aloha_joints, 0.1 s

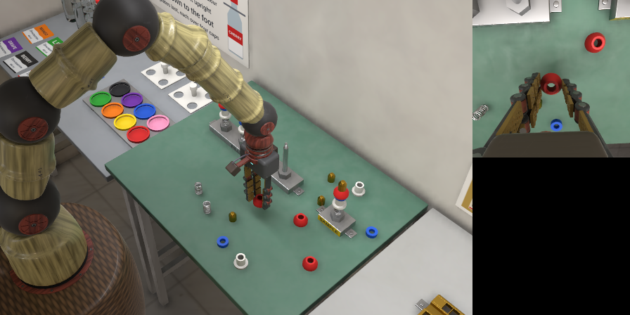R joints 14 16 35 97 0 32 -13, 540 -124 72, 1 0 -100, -1 -100 0, 35. Torso joints 274. Base. Camera -88 -809 1203, 43 53 -73, 76 -65 -3
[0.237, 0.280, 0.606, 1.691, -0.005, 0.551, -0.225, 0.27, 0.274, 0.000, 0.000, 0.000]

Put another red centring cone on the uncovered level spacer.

[0.158, 0.264, 0.560, 1.663, 0.001, 0.645, -0.150, 0.00, 0.273, 0.000, 0.000, 0.000]
